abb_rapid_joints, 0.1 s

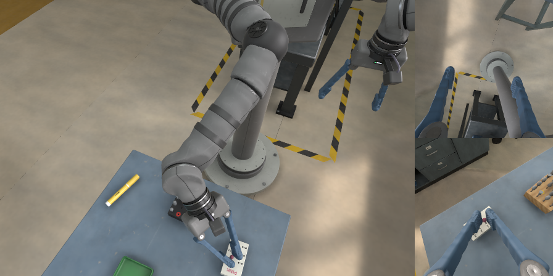R joints 97 -21 123 73 100 79 53, 762 -227 75, 56 42 -71, 60 -80 0, 9. L joints 106 38 -89 119 -111 114 -158, 416 120 230, 0 0 -100, -37 -93 0, 124. Camera 860 -294 734, -56 4 -83, 7 100 0
T_ROB_R: MoveAbsJ [97.3,-20.8,123.2,72.9,100.3,78.6,53.1], vmax, fine, tool0;
T_ROB_R: g_MoveTo 8.8;
T_ROB_L: MoveAbsJ [106.0,38.3,-89.2,118.7,-111.4,114.2,-158.4], vmax, fine, tool0;
T_ROB_L: g_MoveTo 124.0;

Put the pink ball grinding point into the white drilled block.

T_ROB_R: MoveAbsJ [97.0,-20.7,123.3,72.7,100.5,78.4,53.0], vmax, fine, tool0;
T_ROB_R: g_MoveTo 8.6;
